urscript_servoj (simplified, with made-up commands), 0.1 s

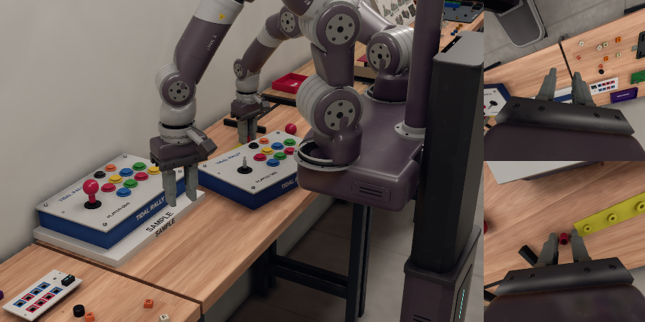R joints 18 67 26 46 0 41 -3, 544 -344 17, 0 0 -100, 25 97 0, 28. L joints 45 2 28 118 0 32 -75, 269 392 249, 0 0 -100, 50 87 0, 32. Torso joints 841. Base. Camera -410 1328 893, 45 -77 -44, -87 -50 -1
right: servoj([0.3128, 1.1700, 0.4574, 0.8004, 0.0028, 0.7107, -0.0575])
right: rq_move(179)
left: servoj([0.7777, 0.0382, 0.4864, 2.0516, 0.0057, 0.5620, -1.3081])
left: rq_move(169)
set_torso([0.841])
set_base([0.000, 0.000, 0.0000])

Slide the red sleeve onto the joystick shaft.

right: servoj([0.3125, 1.1705, 0.4567, 0.7999, 0.0023, 0.7122, -0.0568])
right: rq_move(255)
set_base([0.000, 0.000, -0.0001])
